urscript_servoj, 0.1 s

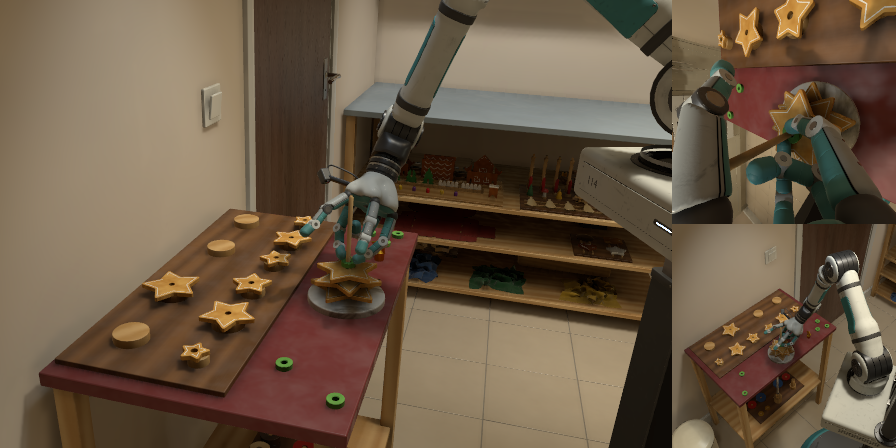R joints 45 45 112 -118 -46 -112, 502 -209 92, 42 49 -77, -85 -10 -52, 70, tips 0 -93 146, 15 -5 147, -13 -17 93, -9 12 146, -86 -28 147. Torso joints 793. Base. Camera 684 790 566, -14 -91 -38, -99 14 4
servoj([0.7767, 0.7836, 1.9549, -2.0583, -0.8107, -1.9600])
rq_move(142)
set_thumb([0.000, -0.093, 0.146])
set_index([0.015, -0.005, 0.147])
set_middle([-0.013, -0.017, 0.093])
set_ring([-0.009, 0.012, 0.146])
set_little([-0.086, -0.028, 0.147])
set_torso([0.793])
set_base([0.000, 0.000, 0.0000])

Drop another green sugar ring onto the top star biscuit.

servoj([0.7759, 0.7940, 1.9517, -2.0511, -0.8055, -1.9688])
rq_move(165)
set_index([0.007, -0.001, 0.143])
set_ring([-0.003, 0.007, 0.142])
set_little([-0.085, -0.028, 0.147])
